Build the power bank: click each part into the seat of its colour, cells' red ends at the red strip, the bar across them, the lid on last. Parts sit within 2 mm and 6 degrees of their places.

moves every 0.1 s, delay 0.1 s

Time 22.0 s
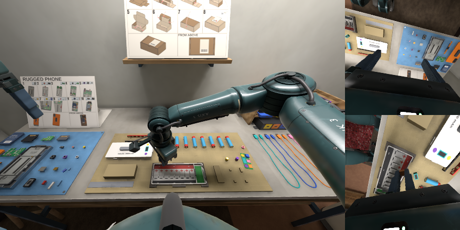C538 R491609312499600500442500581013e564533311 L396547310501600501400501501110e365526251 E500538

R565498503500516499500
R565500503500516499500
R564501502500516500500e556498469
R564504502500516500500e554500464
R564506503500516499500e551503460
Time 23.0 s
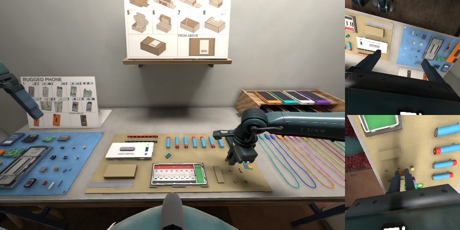C538 R558613314499600500497500600013e619536275 L396548310501600501400501501110e364526251 E500538

R549516502500512500500
R535512501500509499500
R521507501500506499500
R510503501
hold
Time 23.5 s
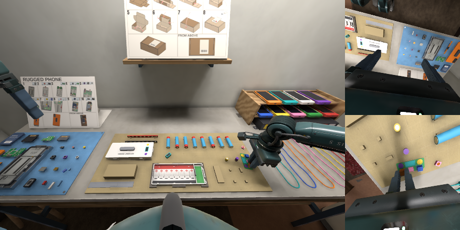C538 R580620315499600500517500599013e627541260 L396548310501600501400501501110e364526251 E500538

hold
hold
hold
R499502500
R498505499500499500500
hold
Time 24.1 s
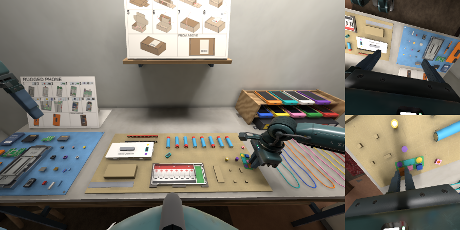C538 R581621315500600500517500599013e627541260 L396548310501600501400501501110e365526251 E500538

R500502500
R500502500
R500503500
hold
R500501500500500500510
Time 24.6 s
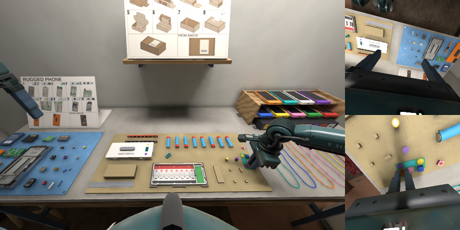C538 R581622315500600500516500599013e627541261 L396548310501600501400501501110e365526251 E500538

R500501500500500500506
R500500500
R500495500
R500492500
R500494500
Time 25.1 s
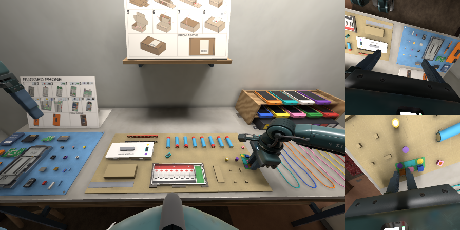C538 R581621315500600500516500599019e627541260 L396548310501600501400501501110e365526251 E500538

R500497500499500500481
hold
R500500501500500500500
hold
R500501500
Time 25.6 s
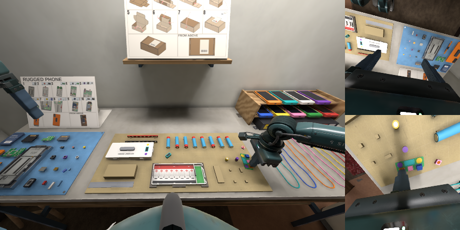C538 R581620315500600500516501599000e627541260 L396548310501600501400501501110e365526251 E500538

R500504500
R500508499
R500511499
R500513499
R500515500
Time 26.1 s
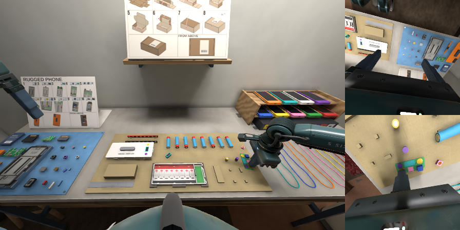C538 R581621316500600500516500599000e627541261 L396548311501600501400501501110e365527251 E500538

R500516500
hold
R501517499
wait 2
R500506500e499497501
R500496500
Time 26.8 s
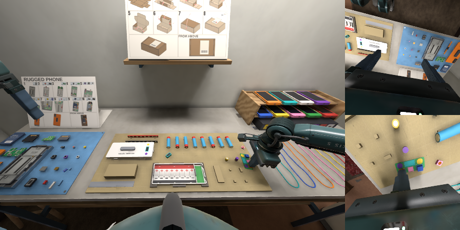C538 R581621315500600500516500599000e627540261 L396548311501600501400501501110e365526251 E500538

R500488500
R500483504500503501526
R503485526500518500500
R506490549500535500500
R506499556500539500500
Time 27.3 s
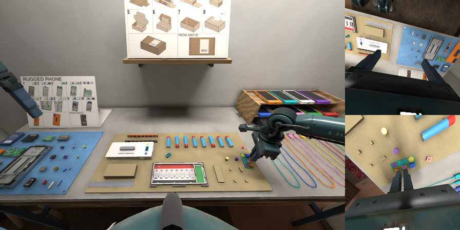C538 R582615323500600499533501594012e626539263 L396547310500600501400500501110e365526251 E500538

R505506548500534500500
R503505529501521500500
R502502511
hold
hold
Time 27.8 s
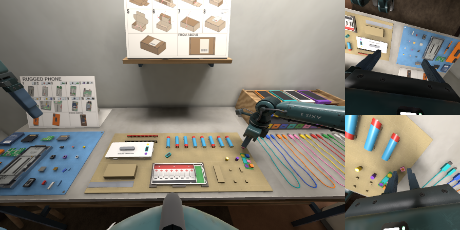C538 R584616339499600500568501573026e619538276 L396547310500600501400500501110e365526251 E500538

hold
hold
R500506500500494500500
R500512499500490500500
R500513499500492499500e497501505
R500511500
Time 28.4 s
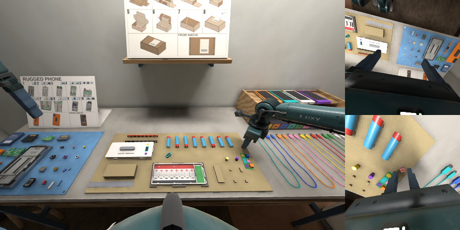C538 R584618339499600500563500578026e619539277 L396547310501600501400501501110e365526251 E500538

R500508500500499500500
R500507500
hold
R500501500500500500474
hold
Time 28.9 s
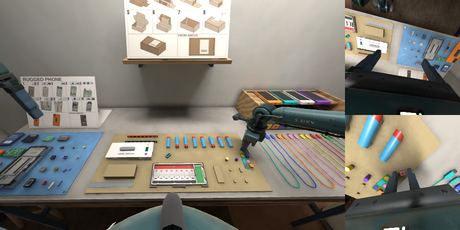C538 R584623339500600500560500580026e618540278 L396548310501600501400501501110e364526251 E500538

hold
hold
hold
hold
R500495500
R500489499500501500500
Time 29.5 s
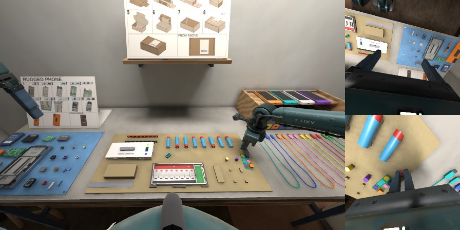C538 R584623339500600500560500580011e618540278 L396548310501600501400501501110e365526251 E500538

R499486497500506500500
R499488493500514500500
R499492485500526500500
R498495478500537500500
R497499475500543500500
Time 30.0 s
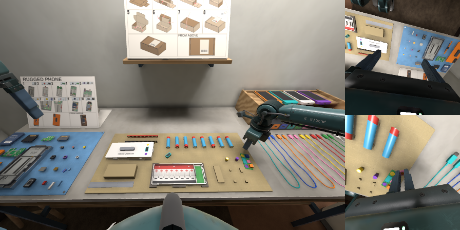C538 R583617334500600500580500560011e620538274 L396548310501600501400501501110e365526251 E500538

R496503475500544500500e509499483
R496506477500540500500
R497507481500534500500
R499507486499524500500
R499504492500515500500
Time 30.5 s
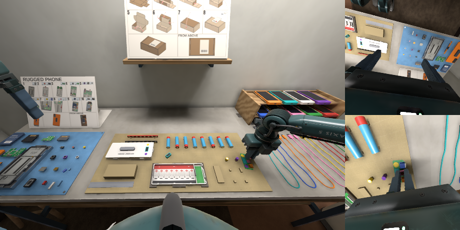C538 R581620322500600500600500491011e625539265 L396548310501600501400501501110e364526251 E500538

R499502496500508500500
hold
hold
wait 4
R500503500500499500500
R501505500
